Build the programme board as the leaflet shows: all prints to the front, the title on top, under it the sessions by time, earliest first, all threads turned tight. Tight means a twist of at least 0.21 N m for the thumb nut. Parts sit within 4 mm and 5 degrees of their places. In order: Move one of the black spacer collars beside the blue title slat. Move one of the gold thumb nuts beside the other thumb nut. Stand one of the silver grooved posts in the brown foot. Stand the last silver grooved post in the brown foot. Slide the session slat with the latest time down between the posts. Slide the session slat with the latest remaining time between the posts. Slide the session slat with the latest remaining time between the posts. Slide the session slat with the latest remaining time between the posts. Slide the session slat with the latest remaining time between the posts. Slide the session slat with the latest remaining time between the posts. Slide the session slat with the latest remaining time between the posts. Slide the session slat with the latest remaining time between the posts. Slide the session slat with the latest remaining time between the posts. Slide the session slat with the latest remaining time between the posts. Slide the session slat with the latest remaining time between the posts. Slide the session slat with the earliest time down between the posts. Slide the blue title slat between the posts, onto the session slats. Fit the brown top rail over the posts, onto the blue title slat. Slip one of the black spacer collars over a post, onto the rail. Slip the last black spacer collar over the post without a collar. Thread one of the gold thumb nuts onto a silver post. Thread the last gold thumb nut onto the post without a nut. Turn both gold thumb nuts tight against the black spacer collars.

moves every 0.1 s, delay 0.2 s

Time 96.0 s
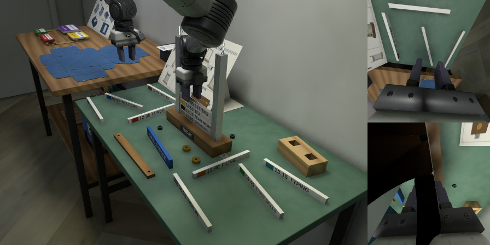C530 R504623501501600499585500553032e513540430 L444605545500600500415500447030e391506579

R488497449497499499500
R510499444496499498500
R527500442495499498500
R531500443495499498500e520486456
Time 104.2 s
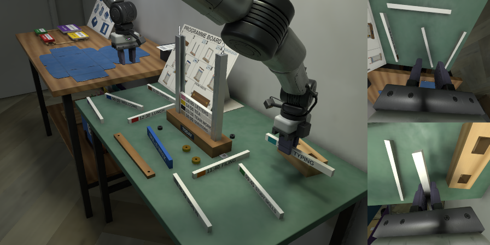C530 R571632438500600499580500560011e530536391 L444608545500600500415500447030e391509579

R443464508497501505500e509477478
R442464508497501505500e507479484
R442464507497502505500
R443464508497502505500
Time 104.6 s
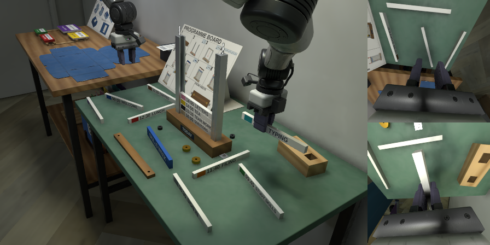C530 R547614441494600495581507558011e536522376 L444608545500600500415500447030e391509579

R443465509496501505500
R444464512496501505500
R446463520496502505500
R451464528497502505500e506493529
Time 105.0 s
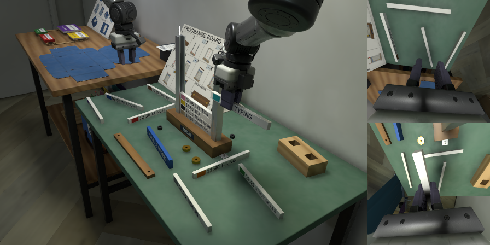C530 R526601443489599491582514556011e537519374 L444608545500600500415500447030e391509579

R459465539497501505500
R467467548496501506500
R475471556496502506500
R483475559497502505500
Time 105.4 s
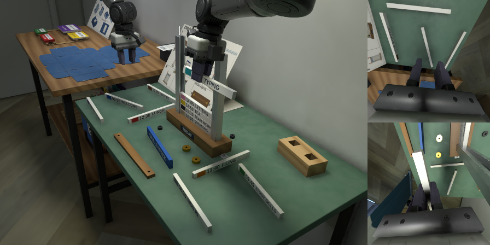C530 R507586456482598487582522553011e539516385 L444608545500600500415500447030e391509579

R488477562497501504500
R492478562498501504500
R498484558498501503500e485494553
R507490551499501503500e485493545
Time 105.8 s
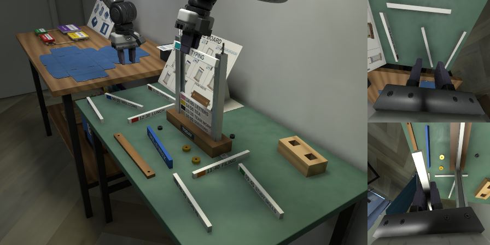C530 R500575481475595482581531550011e536515410 L444608545500600500415500447030e391509579

R514498536
R517503520500501500500
R512505508
hold
